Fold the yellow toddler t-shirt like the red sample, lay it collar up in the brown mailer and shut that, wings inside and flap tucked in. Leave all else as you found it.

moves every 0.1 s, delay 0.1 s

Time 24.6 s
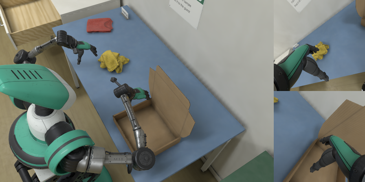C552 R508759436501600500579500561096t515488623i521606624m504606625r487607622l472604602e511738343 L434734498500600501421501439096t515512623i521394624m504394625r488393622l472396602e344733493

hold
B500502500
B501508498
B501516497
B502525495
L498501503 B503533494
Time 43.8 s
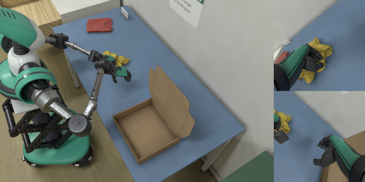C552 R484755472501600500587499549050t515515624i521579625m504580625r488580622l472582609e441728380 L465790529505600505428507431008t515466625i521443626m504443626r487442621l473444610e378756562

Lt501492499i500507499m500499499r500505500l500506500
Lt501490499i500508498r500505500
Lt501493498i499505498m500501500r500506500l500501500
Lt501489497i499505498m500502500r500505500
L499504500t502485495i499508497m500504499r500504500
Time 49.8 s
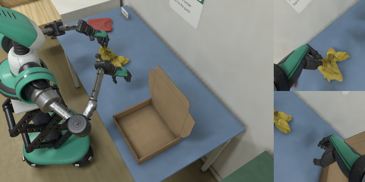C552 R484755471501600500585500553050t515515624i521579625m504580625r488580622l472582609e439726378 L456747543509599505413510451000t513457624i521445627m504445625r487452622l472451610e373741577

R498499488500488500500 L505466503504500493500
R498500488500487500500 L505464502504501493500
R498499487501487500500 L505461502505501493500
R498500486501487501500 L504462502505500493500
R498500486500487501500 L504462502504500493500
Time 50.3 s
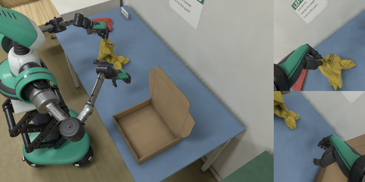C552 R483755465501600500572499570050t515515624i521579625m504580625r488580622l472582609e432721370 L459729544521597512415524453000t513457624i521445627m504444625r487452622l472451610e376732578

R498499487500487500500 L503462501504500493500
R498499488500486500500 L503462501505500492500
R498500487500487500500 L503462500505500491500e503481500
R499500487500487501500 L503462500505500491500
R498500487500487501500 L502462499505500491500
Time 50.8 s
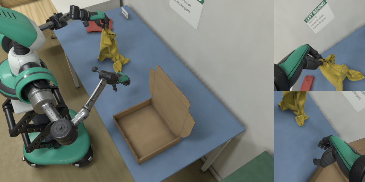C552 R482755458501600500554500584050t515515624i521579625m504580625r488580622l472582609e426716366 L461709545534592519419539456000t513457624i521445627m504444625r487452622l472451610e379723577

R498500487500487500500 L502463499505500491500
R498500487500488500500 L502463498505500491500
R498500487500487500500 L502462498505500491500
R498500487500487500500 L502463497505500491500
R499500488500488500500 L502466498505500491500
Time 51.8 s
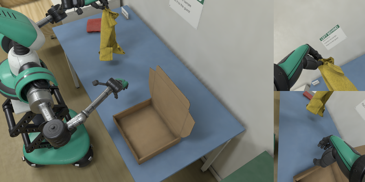C552 R481755448500600500520500598050t515515624i521579625m504580625r488580622l472582609e422712363 L464678544556577531433564463000t513457624i521445627m504444625r487452622l472451610e382710574

R500500500
hold
hold
hold
hold
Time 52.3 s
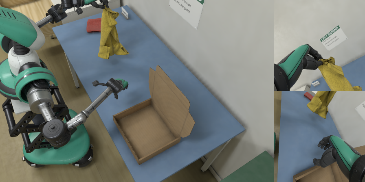C552 R481755447500600500519500598050t515515624i521579625m504580625r488580622l472582609e422712363 L464677544556577531433564463000t513457624i521445627m504444625r487452622l472451610e382710574

hold
hold
hold
hold
hold
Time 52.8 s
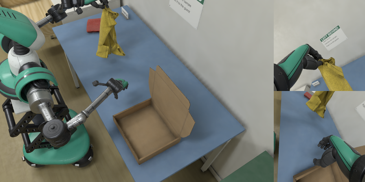C552 R481755447500600500519500598050t515515624i521579625m504580625r488580622l472582609e422712363 L464677544556577531433564463000t513457624i521445627m504444625r487452622l472451610e382710574

hold
hold
hold
hold
hold
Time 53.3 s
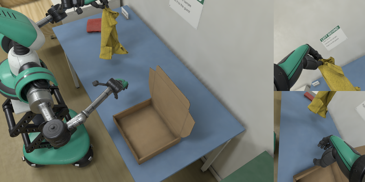C552 R481755447500600500519500598050t515515624i521579625m504580625r488580622l472582609e422712363 L464677544556577531433564463000t513457624i521445627m504444625r487452622l472451610e382710574

hold
hold
hold
hold
hold
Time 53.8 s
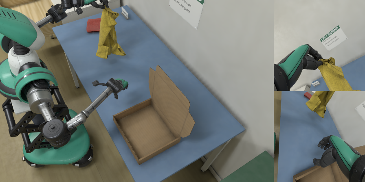C552 R481755447500600500519500598050t515515624i521579625m504580625r488580622l472582609e422712363 L464677544556577531433564463000t513457624i521445627m504444625r487452622l472451610e382710574

hold
hold
hold
hold
hold
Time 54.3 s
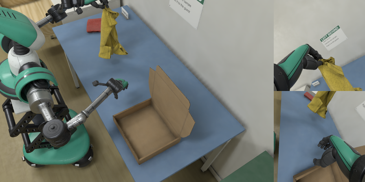C552 R481755447500600500519500598050t515515624i521579625m504580625r488580622l472582609e422712363 L464677544556577531433564463000t513457624i521445627m504444625r487452622l472451610e382710574

hold
hold
hold
hold
hold
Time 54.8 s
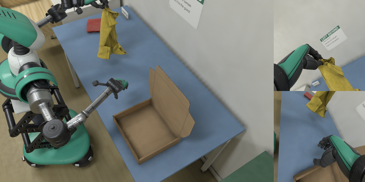C552 R481755447500600500519500598050t515515624i521579625m504580625r488580622l472582609e422712363 L464677544556577531433564463000t513457624i521445627m504444625r487452622l472451610e382710574

hold
hold
hold
hold
hold
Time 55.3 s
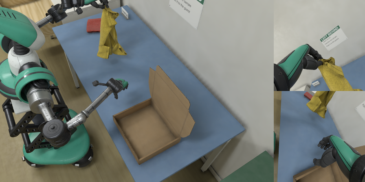C552 R481755447500600500519500598050t515515624i521579625m504580625r488580622l472582609e422712363 L464677544556577531433564463000t513457624i521445627m504444625r487452622l472451610e382710574

hold
hold
hold
hold
hold
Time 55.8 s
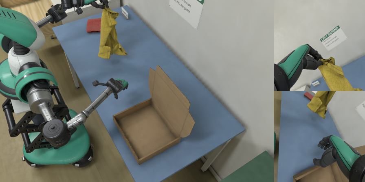C552 R481755447500600500519500598050t515515624i521579625m504580625r488580622l472582609e422712363 L464677544556577531433564463000t513457624i521445627m504444625r487452622l472451610e382710574

hold
hold
hold
hold
hold
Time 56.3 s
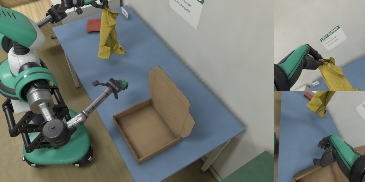C552 R481755447500600500519500598050t515515624i521579625m504580625r488580622l472582609e422712363 L464677544556577531433564463000t513457624i521445627m504444625r487452622l472451610e382710574

hold
hold
hold
hold
hold
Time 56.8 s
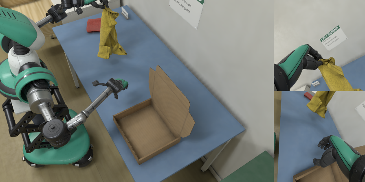C552 R481755447500600500519500598050t515515624i521579625m504580625r488580622l472582609e422712363 L464677544556577531433564463000t513457624i521445627m504444625r487452622l472451610e382710574

hold
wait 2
L506500499
L513500499501499499500
L522500498501498499500
L528500497501497499500
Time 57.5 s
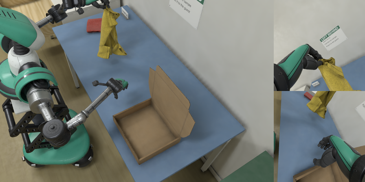C552 R480755447500600500519500598050t515515624i521579625m504580625r488580622l472582609e422712363 L466677543556576532433565463000t513457624i521445627m504444625r487452622l472451610e383710573

L533501497501496499500
L535502498501495498500
L536502498502495497500
L536502498502495497500
L536504499502495497500
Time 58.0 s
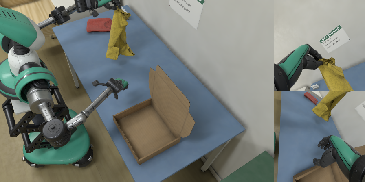C552 R481755447500600500519500598050t515515624i521579625m504580625r488580622l472582609e422712363 L485678542555574538438567459000t513457624i521445627m504444625r487452622l472451610e391707562

L536505500502494497500
L536508500502493496500e514493473
L534510500502491496500e512489471
L529517500503489496500e509488472
L521521501503487496500e507488473
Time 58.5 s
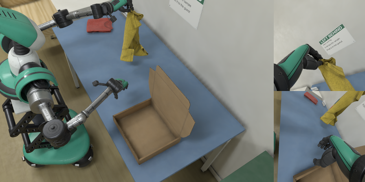C552 R481755447500600500519500598050t515515624i521579625m504580625r488580622l472582609e422712363 L503682543553571547447571454000t513457624i521445627m504444626r487452622l472451610e398702547

L506526504500488498500e502491487
L493529507497491501500e497496504
L484530511496494503500e495496516
L482531511495494504500e492498518
L480528510495494504500e493500517
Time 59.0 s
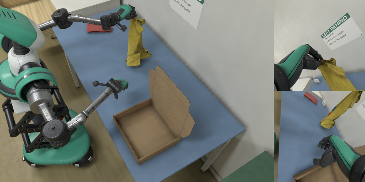C552 R481755447500600500519500598050t515515624i521579625m504580625r488580622l472582609e422712363 L502697546544571554455570444000t513457624i521445627m504444626r487452622l472451610e396699549

L479527507495494504500e494505516
L478527507495494504500
L477525508494494504500
L475524508494494504500
L474524507494494504500
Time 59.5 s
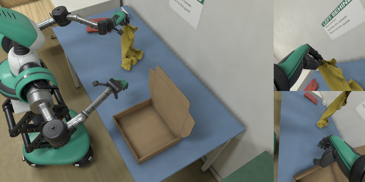C552 R481755447500600500519500598050t515515624i521579625m504580625r488580622l472582609e422712363 L491711550535579551457562434000t512457624i521445627m504444626r487452622l472451610e393704558

L473523506495494504500
L473522505495494503500
L473522505495494503500
L472521504495494504500e491509514
L472522504494495504500e491508513
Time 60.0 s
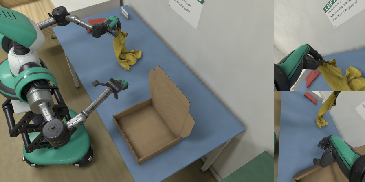C552 R481755447500600500519500598050t515515624i521579625m504580625r488580622l472582609e422712363 L478722553527584547461554426000t512457624i521445627m504444626r487452622l472451610e390709564

L472522503494494504500e490505513
L473522502495494504500e490494511
L473523501495494504500e489483510
L474523501494495503500e487483511
L474524500494497503500e487490511
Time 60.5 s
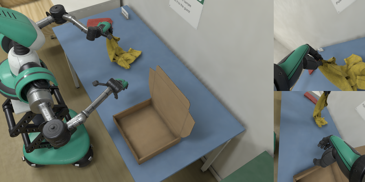C552 R481755447500600500519500598050t515515624i521579625m504580625r488580622l472582609e422712363 L464734554518589541466545418000t512457624i521445627m504444626r487452622l472451610e385708571

L474525499494498503500e488500512
L474524499494499503500e487499512
L474526499494499503500e487496511
L475523498495499502500e487487508
L474525497494499503500e488486506
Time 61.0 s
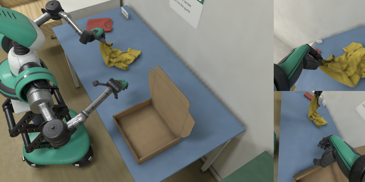C552 R481755447500600500519500598050t515515624i521579625m504580625r488580622l472582609e422712363 L451747553513594533467535412000t512457624i521445627m504444626r487452622l472451610e378705577

L474524497494499503500e488487506
L474524497494499503500e489488505
L474525496494499503500e491488503
L475524495494499502500e492486501
L474524494495499503500e493493503
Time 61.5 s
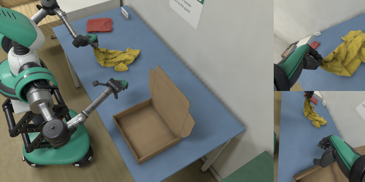C552 R481755447500600500519500598050t515515624i521579625m504580625r488580622l472582609e422712363 L438760551509597523467525409000t512457624i521445627m504444626r487452622l472451610e372699580

L474522493495500502500e492500506
L473524492495501503500e494508506
L474524492496503502500
L475522491496504502500
L473523490496505502500
